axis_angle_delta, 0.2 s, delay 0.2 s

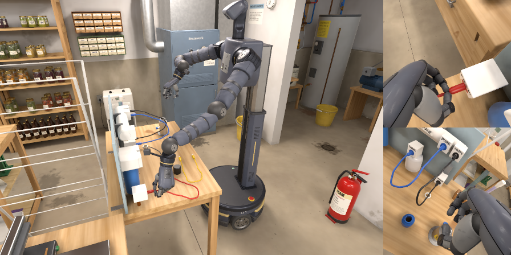R 466 5 272, -3 14 -99, 97 23 0, 8, tips 18 30 106, 18 64 108, 6 43 74, -10 41 66, -21 40 60. L 617 586 49, 44 -25 -86, 15 -93 35, 0, tips 18 -38 107, 19 -52 109, 7 -45 63, -10 -44 55, -22 -42 51. Base. Camera 597 1388 766, -17 -88 -45, -98 19 -1

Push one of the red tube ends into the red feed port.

right position: 0.2 0.0 -0.1; rotation: -0.06 1.00 0.06 0.2; gripper: 0.8; thumb: 0.0 0.0 0.0; index: 0.0 0.0 0.0; middle: 0.0 0.0 -0.1; ring: 0.0 0.0 -0.1; little: 0.0 0.0 0.0
left position: 1.9 0.1 1.1; rotation: 0.22 -0.97 0.07 1.6; thumb: 0.3 -2.3 -1.7; index: 0.5 2.1 -1.8; middle: 0.0 0.0 0.0; ring: 0.0 0.0 0.0; little: 0.0 0.0 0.0
base: 0.0 0.0 0.1
